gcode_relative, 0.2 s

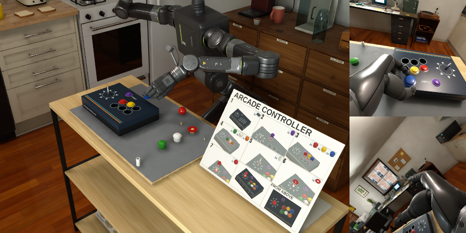R 395 -114 468, 34 94 -3, 93 -33 16, 96, tips 15 -12 123, 21 106 124, 4 106 125, -13 107 122, -28 104 102. L 475 322 115, 37 -60 -71, -85 -53 0, 17, tips 15 -23 124, 15 -67 125, 7 -44 66, -9 -41 58, -21 -41 53. Camera 1039 1645 909, -39 -75 -54, -89 46 0

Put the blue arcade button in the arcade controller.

T1 G91 G1 X0.4 Y0.2 Z-0.1
T2 G91 G1 X34.2 Y16.6 Z3.9 A-0.2 B0.1 C5.6 S2.7
T2 M100 (middle) 0.0 -0.5 -1.5
T2 M100 (ring) -0.4 -0.9 -0.9
T2 M100 (little) -0.5 -1.2 -1.0
